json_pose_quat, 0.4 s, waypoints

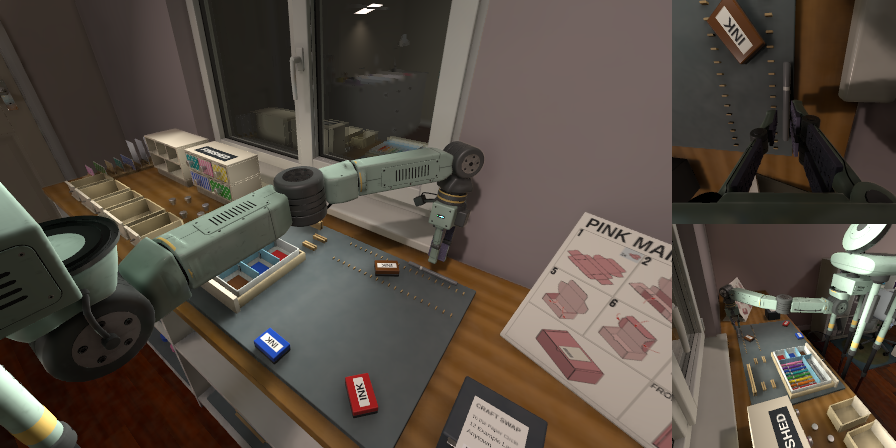R 853 -224 79, -13 0 -99, 99 -2 -13, 17. Base. Camera 207 -396 563, 67 51 -54, 61 -79 0
{"arm": {"position": [0.853, -0.224, 0.079], "rotation": [0.047, -0.714, -0.698, 0.045], "gripper": 0.017}, "base": [0.000, 0.000, 0.000]}

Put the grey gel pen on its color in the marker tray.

{"arm": {"position": [0.851, -0.226, 0.033], "rotation": [0.044, -0.714, -0.698, 0.042]}}
